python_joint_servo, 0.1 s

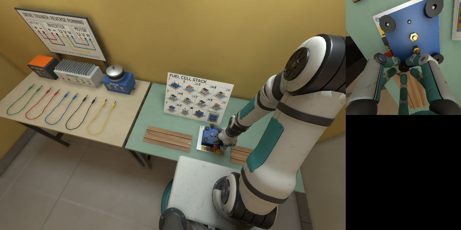R joints 3 28 143 0 10 69, 365 -13 96, 0 0 -100, 33 -95 0, 33, tips 0 -25 145, 22 -8 145, 14 20 145, -13 20 145, -23 -9 146. Torso joints 839. Base. Camera 7 203 909, 50 13 -86, 25 -97 0
arm.servo_j([0.045, 0.485, 2.490, -0.002, 0.167, 1.196])
arm.gripper.move(0.033)
arm.move_thumb(0.000, -0.025, 0.145)
arm.move_index(0.022, -0.008, 0.145)
arm.move_middle(0.014, 0.020, 0.145)
arm.move_ring(-0.013, 0.020, 0.145)
arm.move_little(-0.023, -0.009, 0.146)
torso.move(0.839)
base.move(0.000, 0.000, 0.000)

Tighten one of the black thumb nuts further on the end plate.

arm.servo_j([0.045, 0.495, 2.486, -0.006, 0.160, 1.433])
arm.gripper.move(0.037)
arm.move_thumb(0.000, -0.026, 0.146)
arm.move_index(0.025, -0.008, 0.147)
arm.move_middle(0.016, 0.022, 0.146)
arm.move_ring(-0.016, 0.022, 0.146)
arm.move_little(-0.024, -0.009, 0.146)
